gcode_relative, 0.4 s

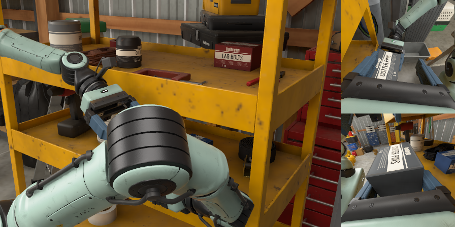R 237 -221 99, 25 96 -14, 97 -24 7, 89. L 208 -173 211, -12 -87 -49, -98 17 -7, 94. Camera -340 -656 504, 78 53 -33, 57 -82 1

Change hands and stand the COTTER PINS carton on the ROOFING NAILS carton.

T1 G91 G1 X81.5 Y26.3 Z-3.1 A3.1 B1.2 C-10.6 S79.2
